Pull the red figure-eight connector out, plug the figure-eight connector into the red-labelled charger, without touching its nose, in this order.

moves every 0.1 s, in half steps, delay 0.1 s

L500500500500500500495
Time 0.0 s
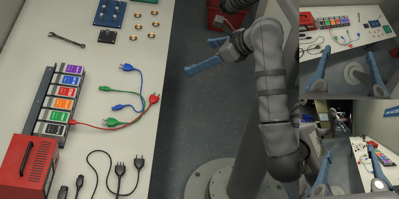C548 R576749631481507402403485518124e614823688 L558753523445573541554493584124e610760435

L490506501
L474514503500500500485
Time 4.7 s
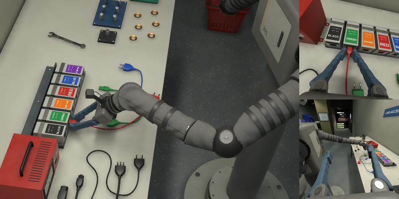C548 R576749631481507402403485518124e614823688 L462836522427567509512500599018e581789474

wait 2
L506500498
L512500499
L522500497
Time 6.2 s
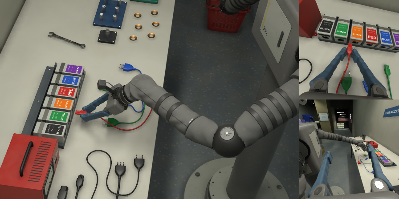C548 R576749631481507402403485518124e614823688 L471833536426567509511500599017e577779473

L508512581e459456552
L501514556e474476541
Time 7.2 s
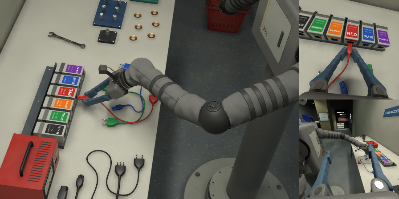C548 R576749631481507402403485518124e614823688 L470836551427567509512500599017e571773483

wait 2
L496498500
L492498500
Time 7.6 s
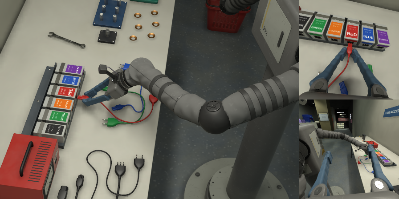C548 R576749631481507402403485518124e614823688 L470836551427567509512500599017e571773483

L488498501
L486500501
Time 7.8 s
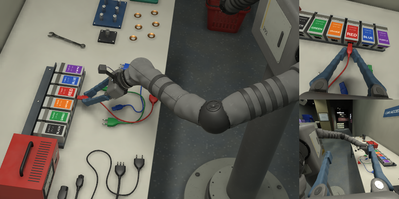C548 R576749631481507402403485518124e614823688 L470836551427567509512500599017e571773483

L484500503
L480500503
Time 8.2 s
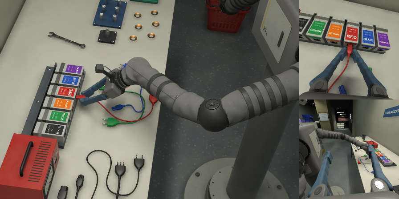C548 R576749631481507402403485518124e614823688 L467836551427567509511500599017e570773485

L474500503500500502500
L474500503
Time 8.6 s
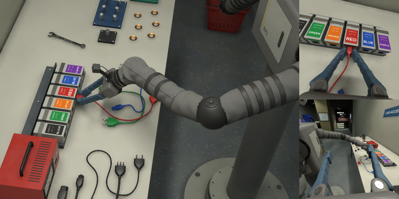C548 R576749631481507402403485518124e614823688 L465836551427568508511500599017e569774487

L496498500
L502498500
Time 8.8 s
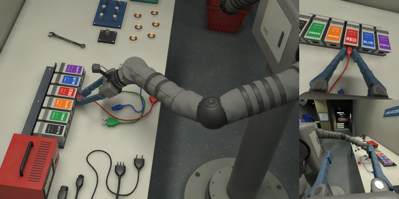C548 R576749631481507402403485518124e614823688 L465836551427568508511500599017e569774487

L506498500
hold
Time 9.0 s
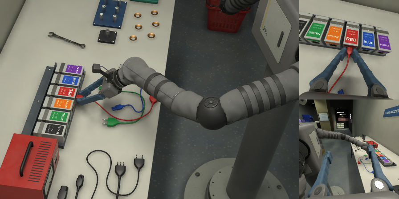C548 R576749631481507402403485518124e614823688 L465836551427567508511500599017e569774487

hold
hold
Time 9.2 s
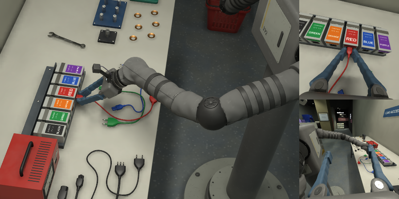C548 R576749631481507402403485518124e614823688 L465836551426567508511500599017e570774487

L508498500500500500527
hold
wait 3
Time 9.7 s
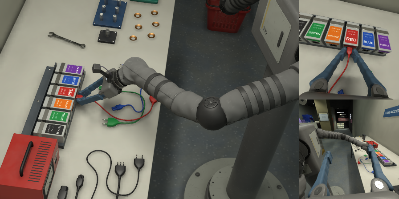C548 R576749631481507402403485518124e614823688 L466836551426567509511500599029e570774486

L502500498
L500500498
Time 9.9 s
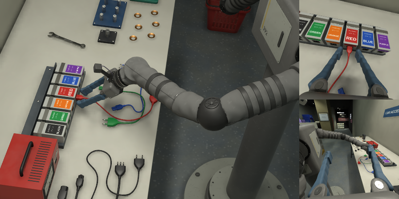C548 R576749631481507402403485518124e614823688 L466836551426567508511500599045e570774486

L504488498
L512474499
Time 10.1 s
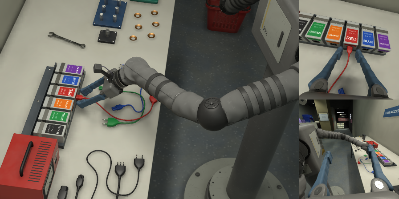C548 R576749631481507402403485518124e614823688 L466835551426567508511500599045e570773486

L522452499
L536434498
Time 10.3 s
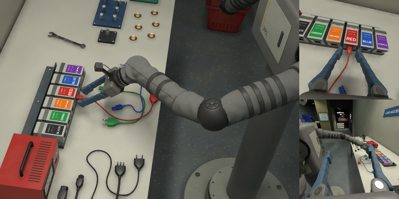C548 R576749631481507402403485518124e614823688 L468832551426567509511500599045e570771484

L552416495
L564408493e513432449
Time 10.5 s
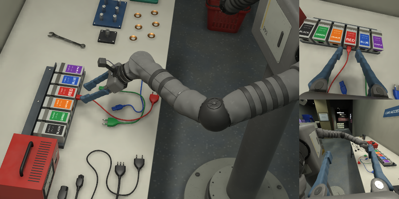C548 R576749631481507402403485518124e614823688 L472825551426567509511500599045e571767480

L565414491
L556428493
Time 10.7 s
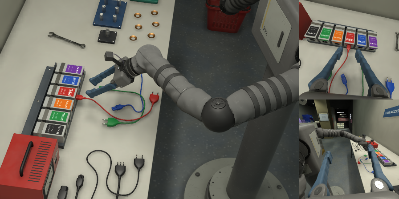C548 R576749631481507402403485518124e614823688 L478816550426566509511500599045e572761475

L544450494
L530466498
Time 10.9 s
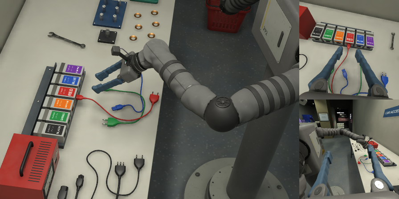C548 R576749631481507402403485518124e614823688 L481812549426567509511500599045e572759473

L516482499
L508494500
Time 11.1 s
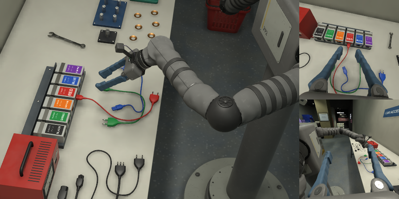C548 R576749631481507402403485518124e614823688 L484809549426567509511500599045e573756471

hold
hold
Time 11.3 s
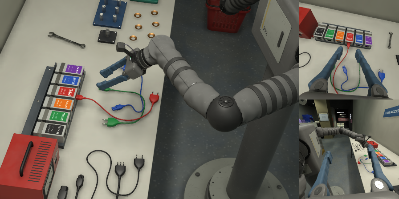C548 R576749631481507402403485518124e614823688 L484809549426567508511500599045e573756471

L500500500
hold
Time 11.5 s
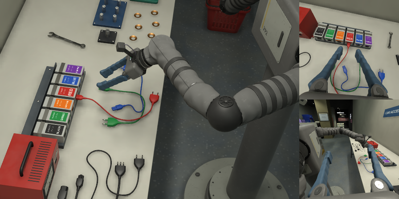C548 R576749631481507402403485518124e614823688 L484809549426567508511500599045e573756471

hold
hold
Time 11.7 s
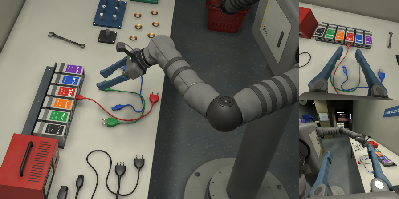C548 R576749631481507402403485518124e614823688 L484809549426567508511500599045e573756471

hold
hold
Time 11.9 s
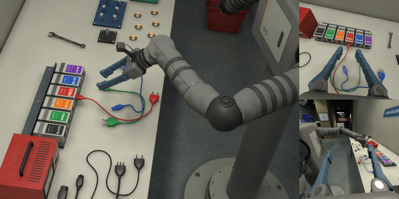C548 R576749631481507402403485518124e614823688 L484809549426567508511500599045e573756471

done
